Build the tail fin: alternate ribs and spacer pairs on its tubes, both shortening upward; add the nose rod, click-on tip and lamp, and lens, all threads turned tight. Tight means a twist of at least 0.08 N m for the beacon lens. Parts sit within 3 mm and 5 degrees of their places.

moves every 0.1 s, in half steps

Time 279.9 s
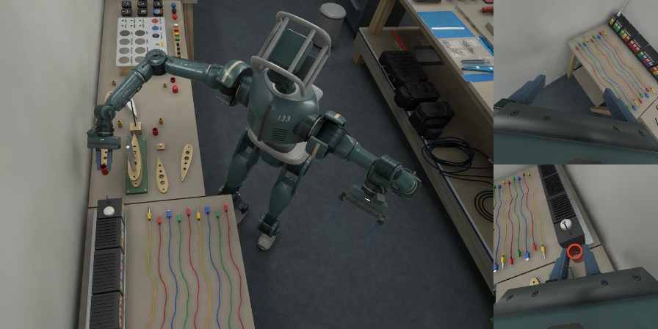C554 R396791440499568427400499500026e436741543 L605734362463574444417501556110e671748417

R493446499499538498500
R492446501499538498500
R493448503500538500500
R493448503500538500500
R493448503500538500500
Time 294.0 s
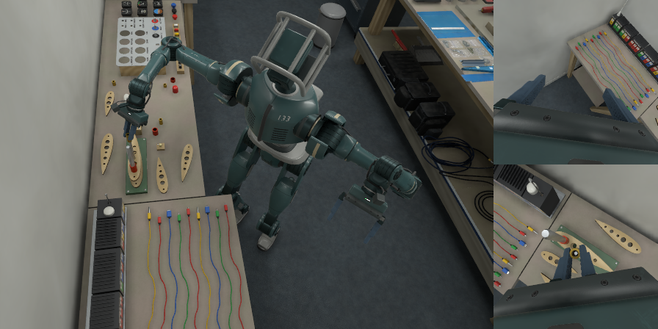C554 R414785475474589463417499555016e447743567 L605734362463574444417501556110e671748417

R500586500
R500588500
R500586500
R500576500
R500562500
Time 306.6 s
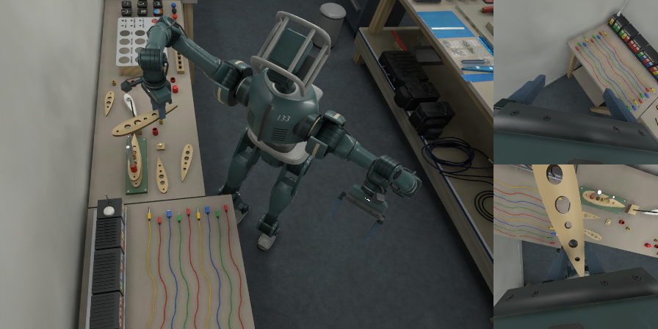C554 R456721451500600500435500576033e451691522 L604734363463574444417501556110e671748417

R587500426500462500500e529472432
R585498427500462500500e530478430
R584500429500462500500e533484426
R583500430500462500500e536488425
R583500430499462498500e541492425
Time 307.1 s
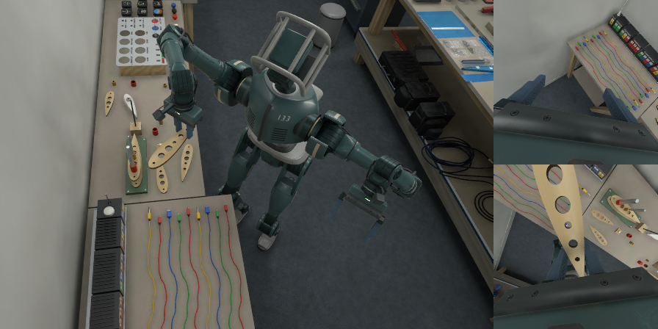C554 R478720432500600501412499548033e460686503 L605734362463574444417501556110e671748417

R584500429499462498500e547494424
R584500429500462500500
R583500430498462501500
R583500430498462501500
R583500430499462498500
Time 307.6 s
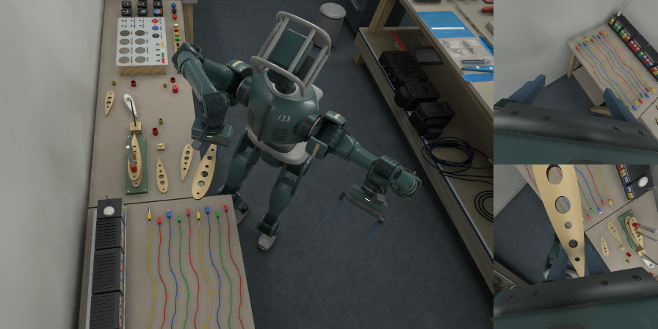C554 R501720413500600501401499515033e475686482 L605734362463574444417501556110e671748417

R579502432499462498500
R575506433500462500500
R559516441498462501500
R541528449498462501500
R512540459500462500500
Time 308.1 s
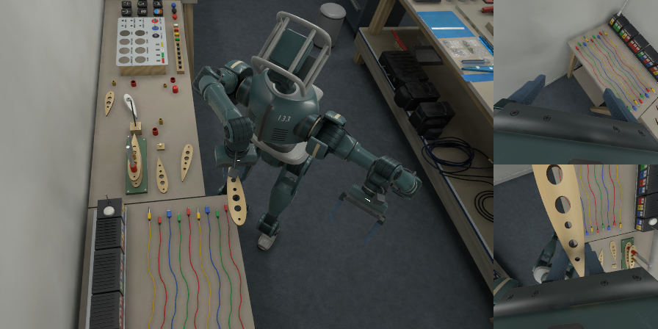C554 R516725397499600501402500479033e493693464 L605734362463574444417501556110e671748417

R490554467500462500500
R468568477499462498500
R451580485499462498500
R442584489500462500500e444528503
R440586489500462500500
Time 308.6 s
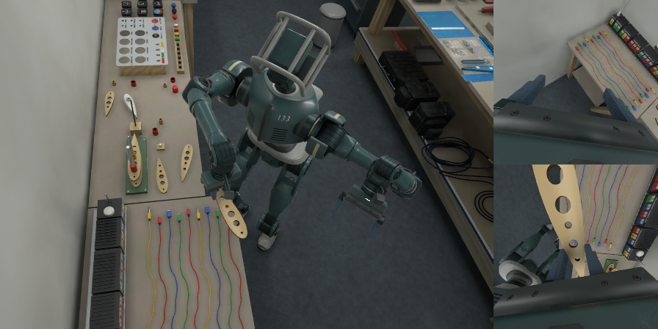C554 R505745392500600501416500446033e485702461 L605734362463574444417501556110e671748417

R442584489500462500500
R442586489500462500500
R442584489500462500500
R445582490500464500500
R455566492500470500500
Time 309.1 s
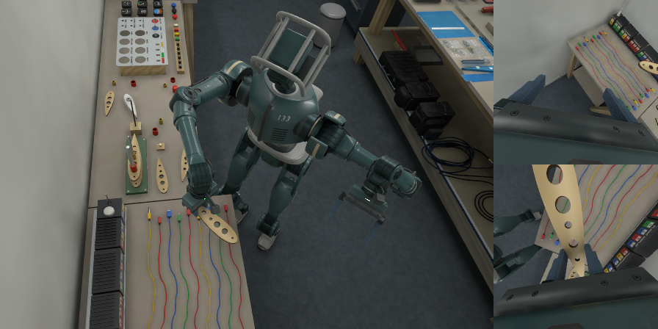C554 R490767389499600502439501421033e474713460 L605734362463574444417501556110e671748417

R467548495500478500500
R483522497
hold
R500500500
R500500500500498500500
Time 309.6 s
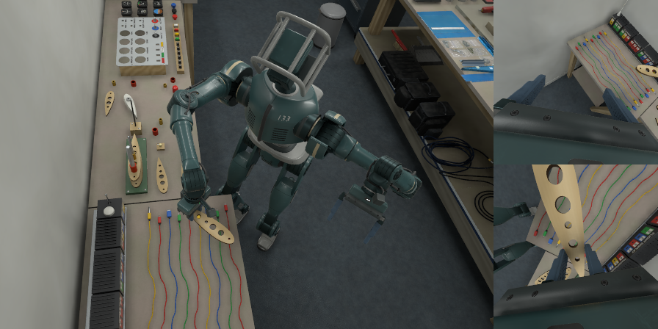C554 R487772388499600502444501417033e472717460 L605734362463574444417501556110e671748417

hold
hold
R500498500 L500498500
R500490500e501486502 L500490500e499492498
R500474500e501470502 L500476500e500478500
R503458501e501458502 L500460500e500460500
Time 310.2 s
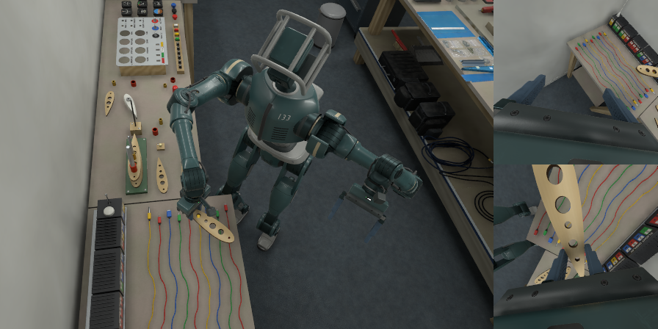C554 R487769388499600502445501416033e472714460 L605731362463574444417501556110e671746417

R503450501e501456502 L501450502e499452498
R500448500e501454502 L500448500e498452496
R499450498e500454500 L500450500e499452498
R500454500e500454500 L500454500e500454500
R500458500e498456501 L500460500e501458502
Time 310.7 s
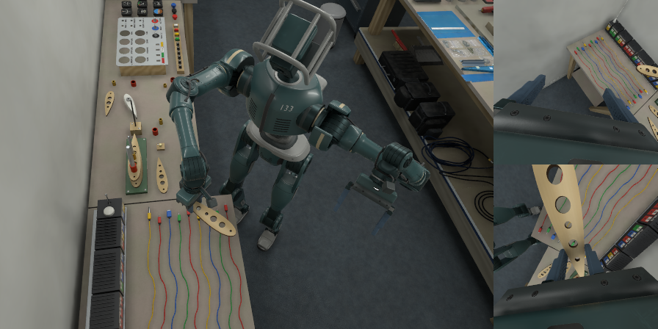C554 R487755388499600502445501416033e472702460 L605718362463574444417501556110e671733417

R500466500e496460502 L500466500e502464504
R500478500e496470502 L500478500e502474505
hold
hold
hold
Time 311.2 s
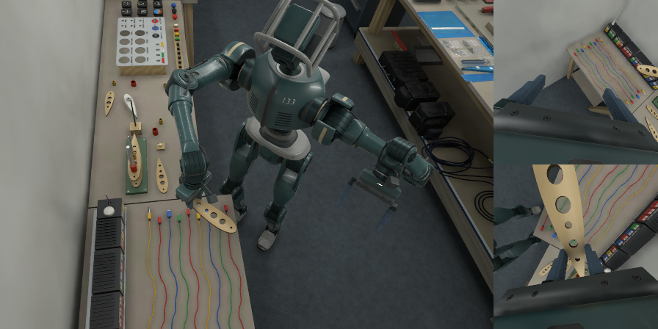C554 R487751389499600502445501416033e472696460 L605713362463574444417501556110e671728418

hold
R500498500
B500499496
B501497484
B502494468
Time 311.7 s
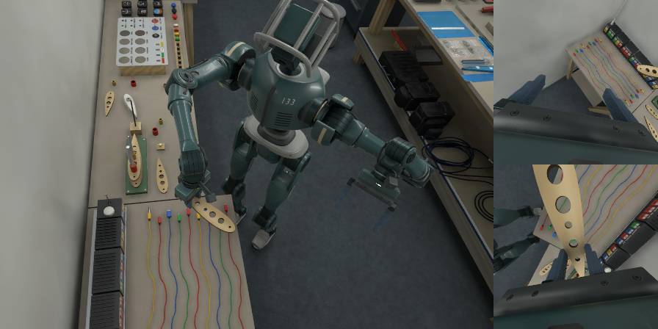C554 R485751390499600502444501417033e471696462 L602713362461574445418500557110e669727416

B502491452
B502488440
B503487433
B503487431
B503487434
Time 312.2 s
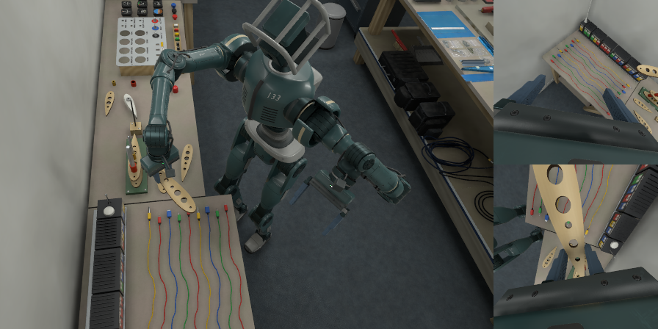C554 R457751413500600502427501432033e459696486 L565713360450574454433501574110e642727398

B502488440
B502491451
B501494466
B501497484
B501498491
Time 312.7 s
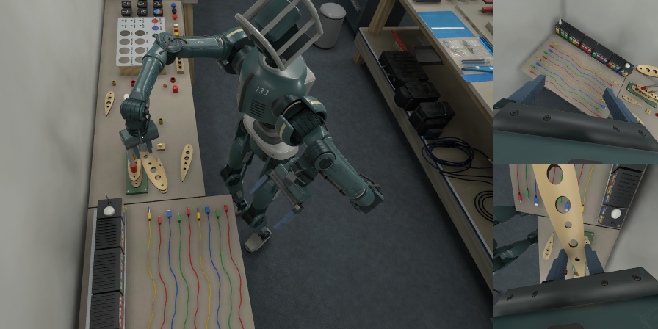C554 R440751433500600502417501444033e454696505 L538713364444574463445501584110e621727389

B502497482
B504495466
B506492450
B507490439
B508489432
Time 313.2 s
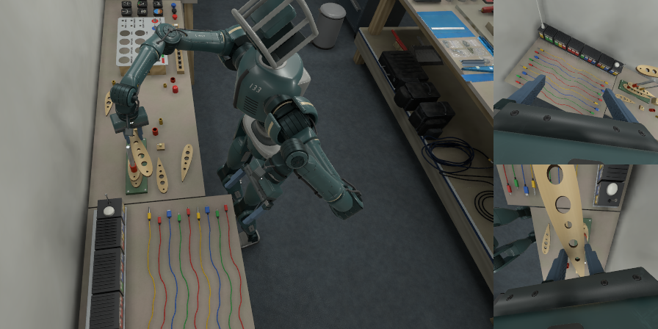C554 R427751451500600502410501456033e451696521 L515713369439574471457501590110e600727382

B508489431
B507489434
B506490441
B505492452
B504495466
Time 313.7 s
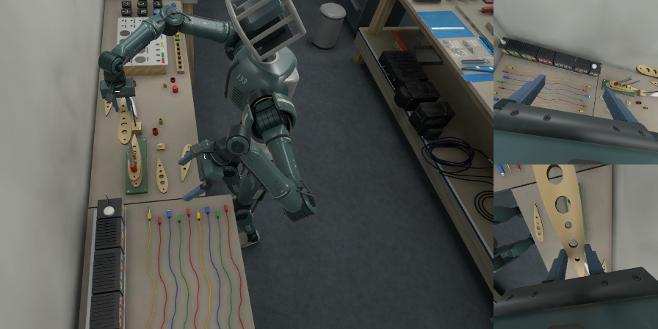C554 R412751485501600501402501478033e451696547 L479713385434574485479501598110e565727378

B502498483
hold
hold
hold
hold
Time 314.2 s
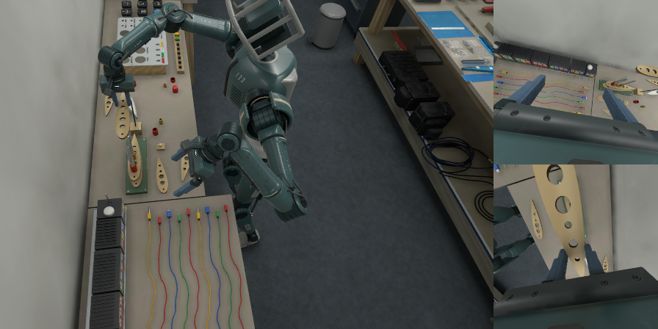C554 R411751489501600502402501481033e452696550 L475713387434574487482501598110e561727378

hold
hold
hold
R500518500
R500538500
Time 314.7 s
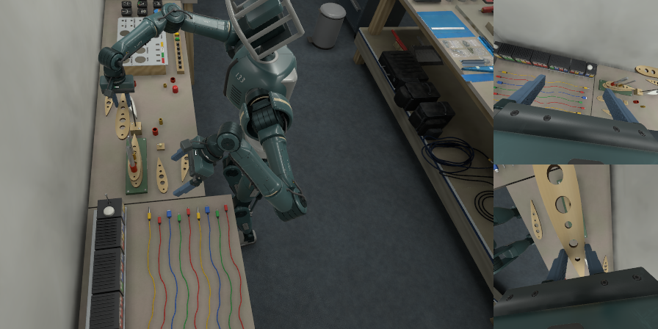C554 R411753489501600502402501481033e451696550 L475713387434574487482501598110e561727378

R501560497497500499500
R501576497
R500584500497498499500
R502578499497498497500
R501560497
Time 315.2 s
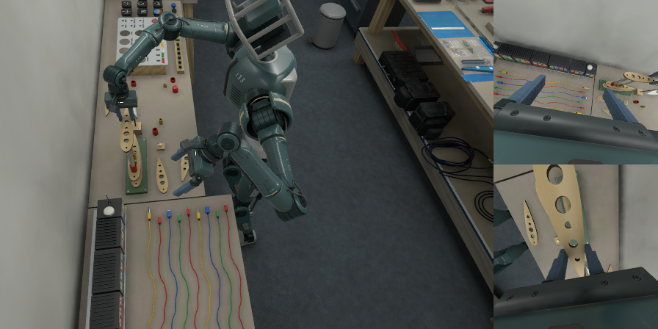C554 R411773488503600499402502480033e449706552 L475713387434574487482501598110e561727378

R499542498
R499520498
hold
hold
R500506500
R500514500
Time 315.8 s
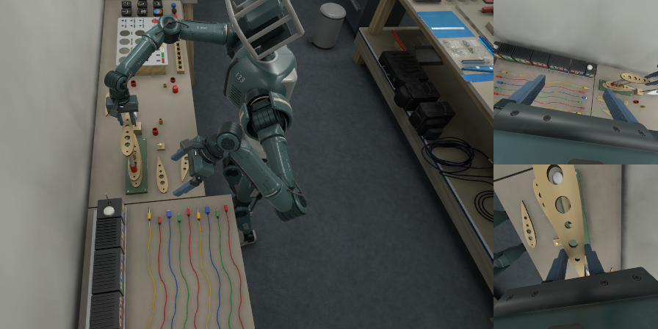C554 R411777488502600499402502480033e448709551 L475713387434574487482501598110e561727378

R500518500
R500516500
R500516500
R500516500
R500514500
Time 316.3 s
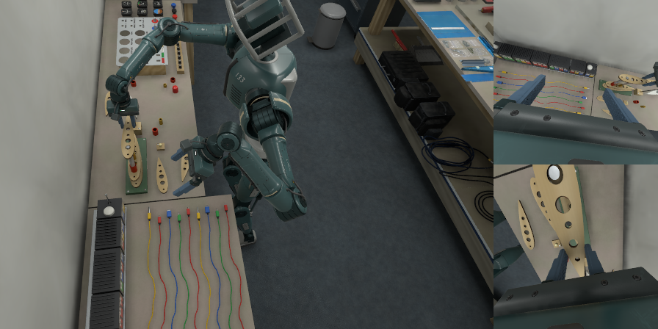C554 R411782488503600499402502480033e448711551 L475713387434574487482501598110e561727378

R500514500
hold
hold
hold
R500500500
R500508500e500504500 L500508500e500508500
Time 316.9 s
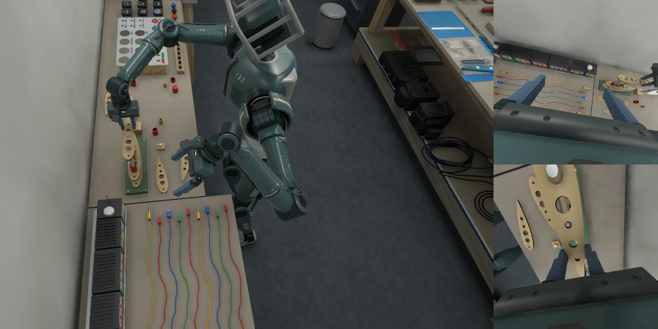C554 R411784488502600499402502480033e448712551 L475713387434574487482501598110e561727378

R500522500e500518500 L500522500e500522500
R500538500e500532500 L500538500e503536501
R500546500e500540500 L500546500e505542502
R500538500e500536500 L500540500e503536501
R500534500e501534502 L500534500e500534500
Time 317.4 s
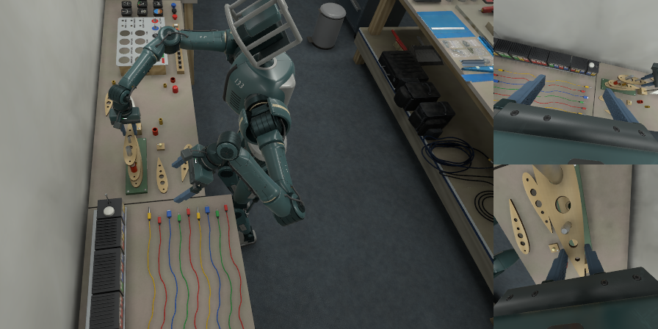C554 R411794488502600499402502480033e448720550 L475723387434574487482501598110e561736378

R500532500e501534502 L500532500e499534498
R500538500e501538502 L500538500e500538500
R500538500e501538502 L500540500e500540500
R500536500e501536502 L500536500e500536500
R500536500e501536502 L500536500e500538500
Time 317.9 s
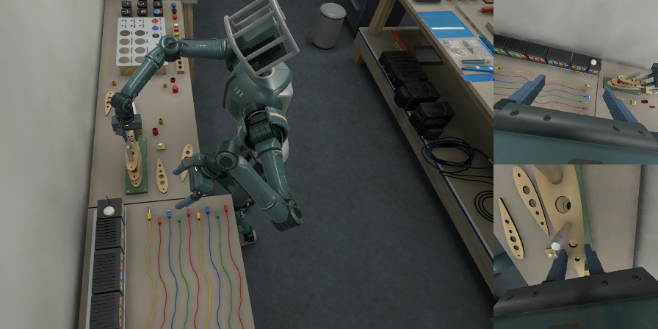C554 R411804488502600499402502480033e448730550 L475733387434574487482501598110e561746378

R500534500e501534502 L500534500e497534499
R500530500e501534502 L500530500e497534499
R500520500e501526502 L501522502e495524498
hold
L500500500
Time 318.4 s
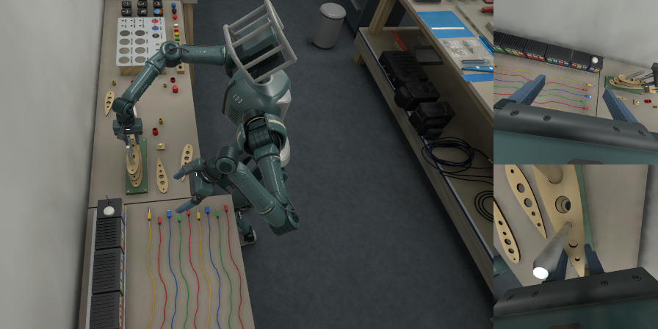C554 R411809488502600499402502480033e448737551 L475739387434574487482501598110e561753378

hold
hold
hold
R500502500500502500515
hold
R500502500500500500500
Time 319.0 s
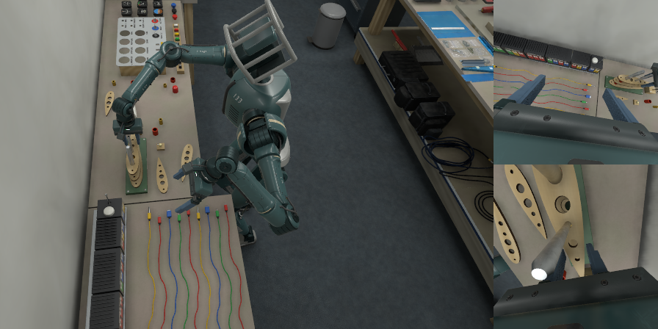C554 R411809488502600499402502481045e448737551 L475739387434574487482501598110e561753378

hold
R501492502498500501493
R503468507497502499500
R506456517491508500500
R514472535483516501500
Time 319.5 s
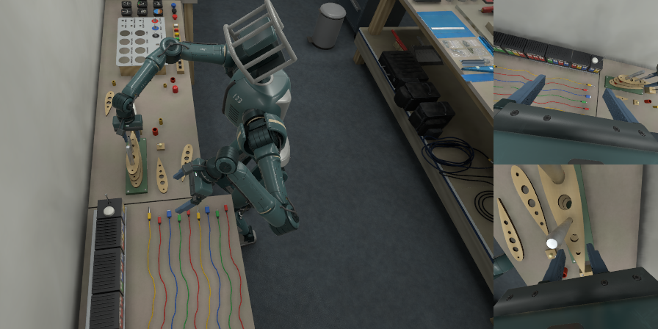C554 R412804490502600496402502483041e448734555 L475739387434574487482501598110e561753378

R520492550477524502500
R524498557472528502500
R525500555471528500500
R522506554472528502500
R520516550473526503500
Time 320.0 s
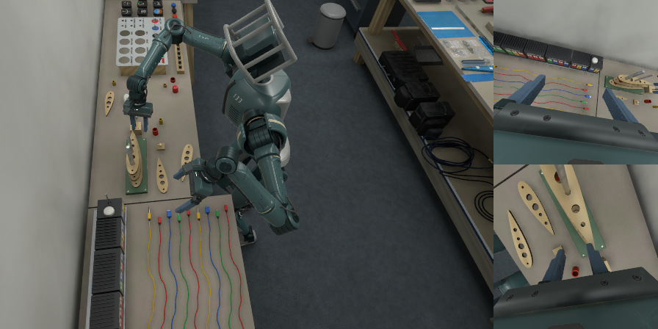C554 R418803504496596472400498507041e449732585 L475739387434574487482501598110e561753378

R518524549472526506500
R517534547472526506500
R515540544473528508500
R513546543474528510500
R513548543474526510500
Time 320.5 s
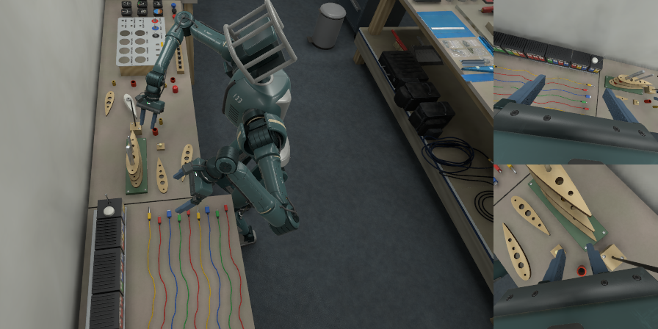C554 R422812516480585452406496533041e458738607 L475739387434574487482501598110e561753378

R513548543474526510500
R514548542474526510500
R513544538475524509500
R509534529482520508500
R505524520487514506500
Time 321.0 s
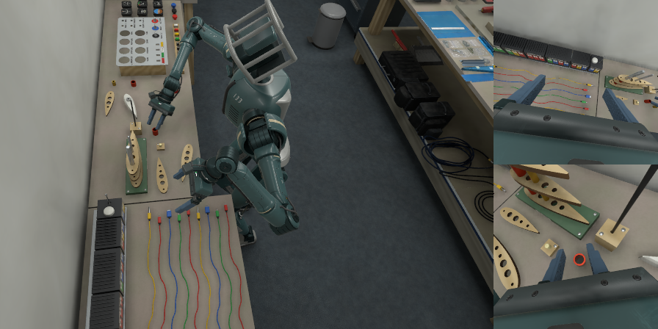C554 R425824526461571441415498553041e470754622 L475739387434574487482501598110e561753378

hold
R499502503
hold
hold
R500518500e496506495
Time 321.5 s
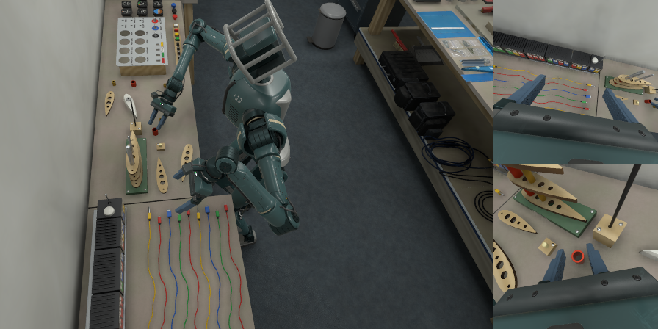C554 R425825527459569440417499556041e472756623 L475739387434574487482501598110e561753378

R500536500e494516492
R500540500
R500532500500502500500
R500524500
R499518498
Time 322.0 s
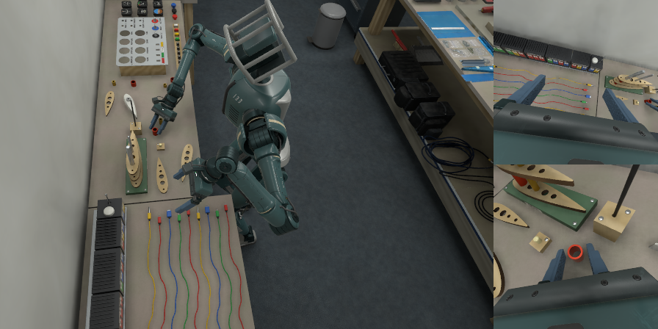C554 R425834527458569441417499556041e471761622 L475739387434574487482501598110e560753378

hold
hold
hold
R501500502498500501476
Re506506504
R500502500500500500500
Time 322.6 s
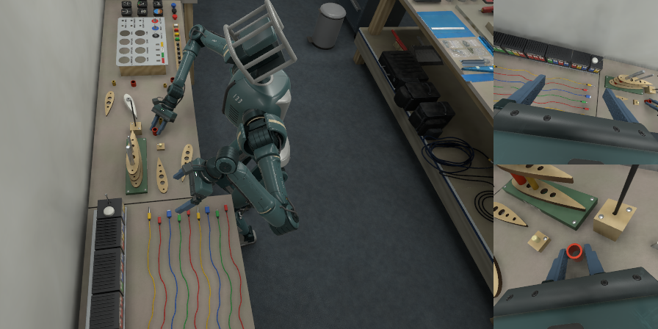C554 R425835527458568440417499556029e472763622 L475739387434574487482501598110e560753378

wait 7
R500502500
hold
hold
R500482496
R500460489500502500500
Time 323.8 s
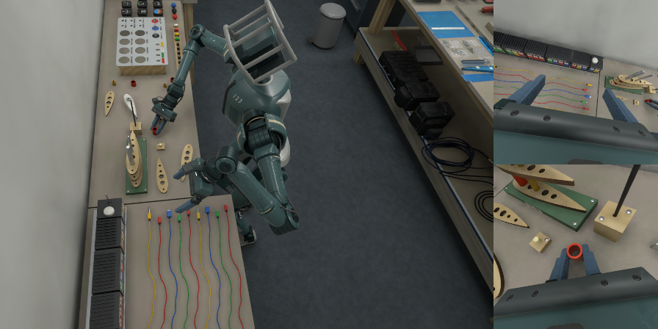C554 R425832527458568440417499556026e472762622 L475739387434574487482501598110e560753378

R496440467500508500500
R496436443500512500500
R496432427500514500500
R497432425500514500500
R497430425500516500500
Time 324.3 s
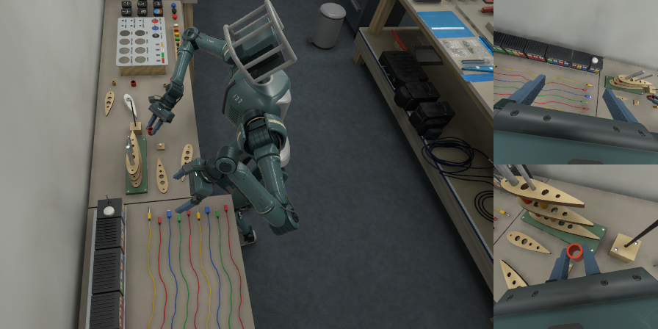C554 R424815511452569446424499566026e464762614 L475739387434574487482501598110e560753378

R496428423500516500500e448490427
R496430423500516500500e448480423
R494430424499516503500
R497432425498516501500
R497430425500514500500
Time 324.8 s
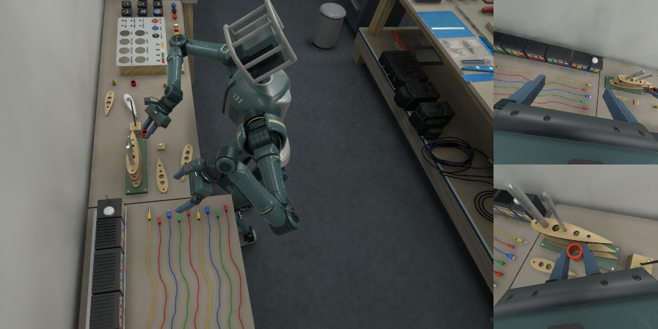C554 R423797490444568453435499576026e452758593 L475739387434574487482501598110e560753378

R497430425500514500500e469466406
R497430425500516500500e475462406
R497430425500516500500e483458403
R495432425501516502500
R486440425499518503500
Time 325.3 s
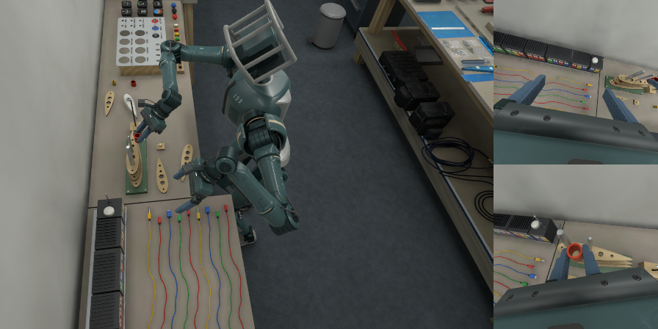C554 R422778470437568462447498585026e446748567 L475739387434574487482501598110e560753378

R477450429498518501500
R468474449500516500500
R466494467500512500500
R476504486
R492502497498502501500
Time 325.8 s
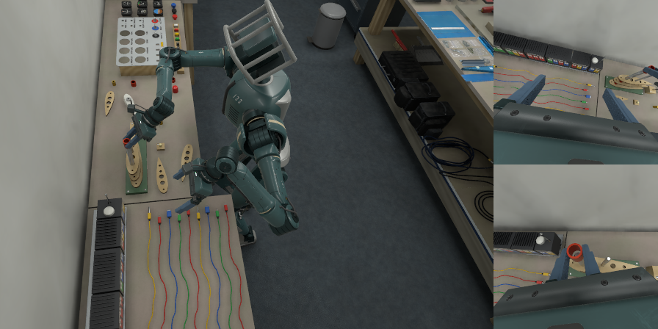C554 R415774460434568469456499590026e447744551 L475739387434574487482501598110e560753378

hold
hold
R498510501
R498520501
R500528500
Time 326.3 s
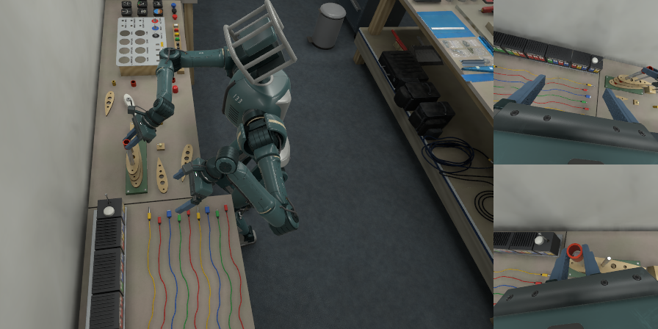C554 R415776460433568469457499590026e447745551 L475739387434574487482501598110e560753378

R500532500
R500548500
R500568500
R500580500
R500582500
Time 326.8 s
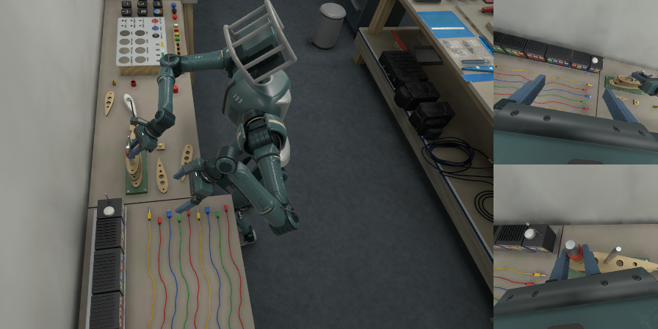C554 R415793460433568469457499590026e448753552 L475739387434574487482501598110e560753378

R502570499
R502556499
R500538500
R500522500
R500508500
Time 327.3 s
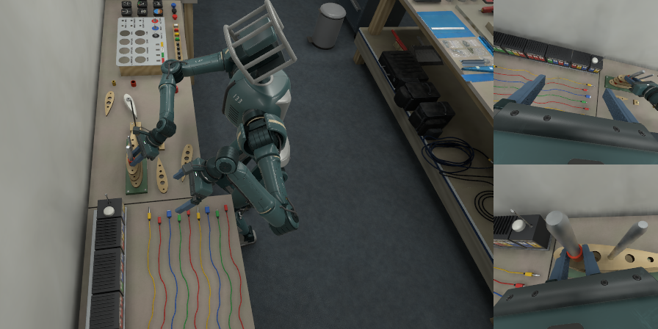C554 R415804460433568469457499590026e449760551 L475739387434574487482501598110e560753378

hold
hold
R500504500500500500516
hold
hold
hold
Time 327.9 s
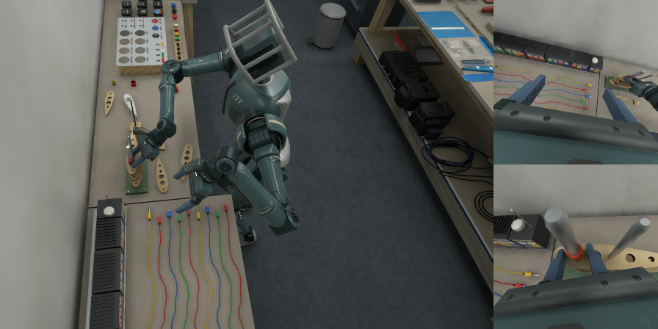C554 R415804460433567469457499590042e449761551 L475739387434574487482501598110e560753378

hold
hold
R509488505500500500491e497486503
R523468512
R538464531
R551480556501496497500
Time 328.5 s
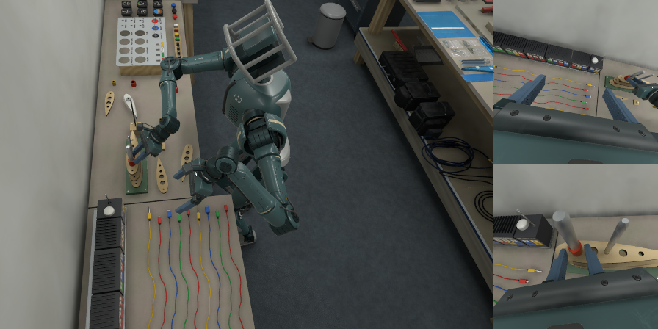C554 R420799463433567469457499590033e448757554 L475739387434574487482501598110e561753378

R544502579503494497500
R524522597505492496500
R511538607504490494500
R505542609504490494500e514504619
R504540608504490494500e523498615
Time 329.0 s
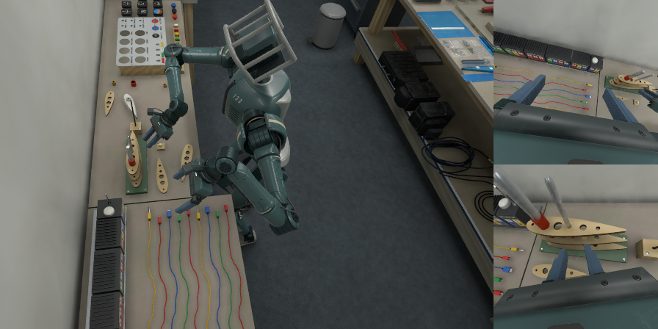C554 R426805488438571465450498586033e448759580 L475739387434574487482501598110e561753378

R504538606504490494500e534500614
R504540608504490494500e544500614
R506540607504490494500e553496608
R506540607504490494500e561492602
R505540609504490494500e569486600
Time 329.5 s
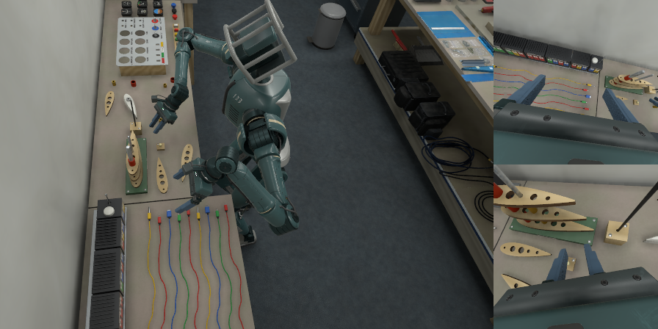C554 R428815517446575462442499581033e461758610 L475739387434574487482501598110e561753378

R504540608504490494500
R505538605505490496500
R505534594503492497500
R504526573503494497500
R503518545503496497500
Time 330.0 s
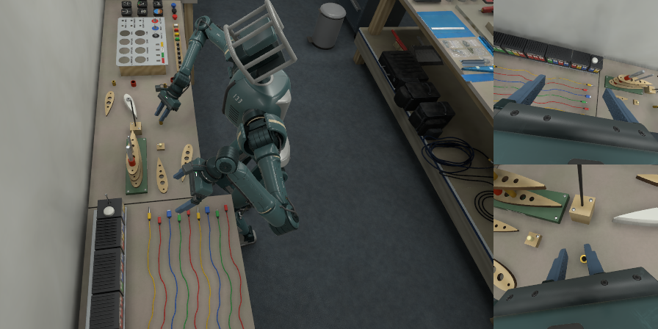C554 R430824542452578460435499576033e479755629 L475739387434574487482501598110e560753378

R500508520
hold
hold
R500518500
R500536500
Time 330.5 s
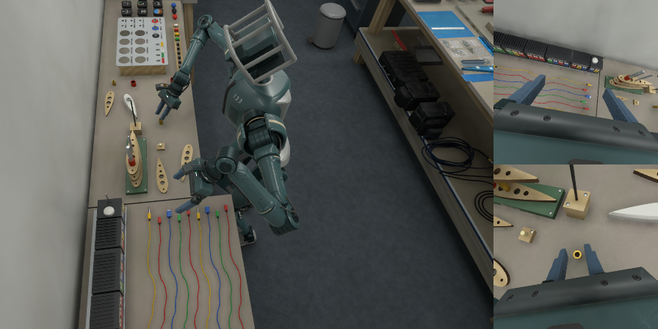C554 R430826544453579461435499576033e481755630 L475739387434574487482501598110e560753378

R500540500e489512490
R500532500
R499524498
R500518500
R500508500
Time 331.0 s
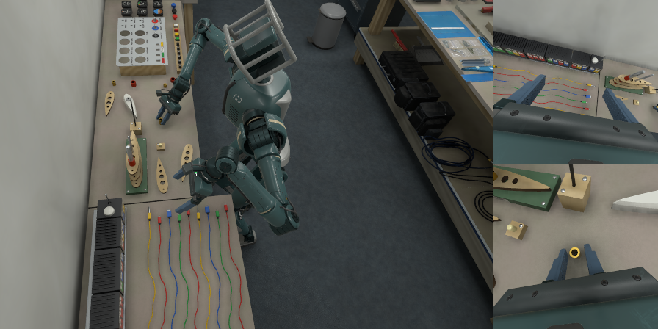C554 R429835544453579461435499576033e479758628 L475739387434574487482501598110e561753378

R500504500
hold
R500500500500500500477
hold
hold
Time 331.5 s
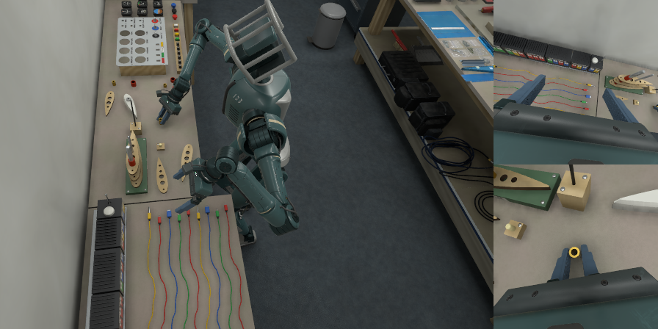C554 R429835545453579461435499576018e479758628 L475739387434574487482501598110e561753378

hold
hold
hold
R498480496
R497458488
R491442465500496500500
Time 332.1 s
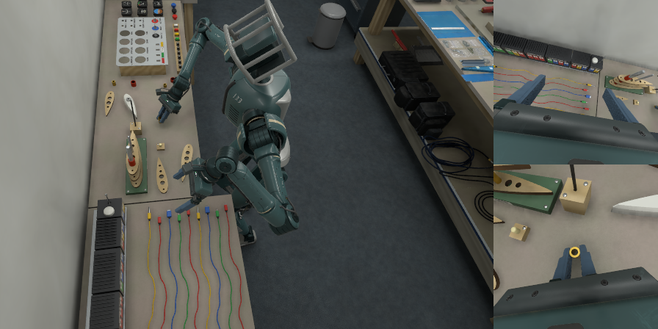C554 R429831543453579461435499576017e479757629 L475739387434574487482501598110e561753378

R485438441500494500500e459478472
R482432425500492500500
R483432422500492500500
R483432422500492500500
R480432421500492500500
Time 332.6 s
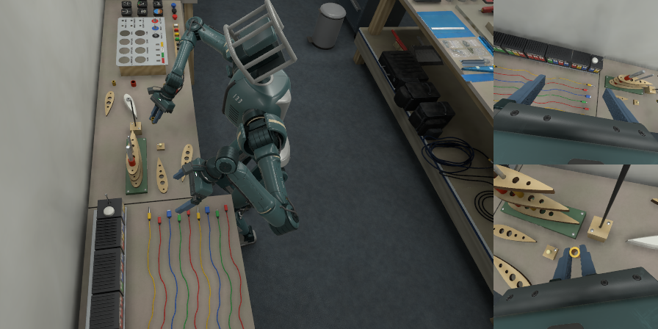C554 R425813525456579458430499571017e466751618 L475739387434574487482501598110e560753378

R480432421500492500500e450464441
R482432420500492500500
R483434422500492500500
R480432421498492501500
R480432421498492501500
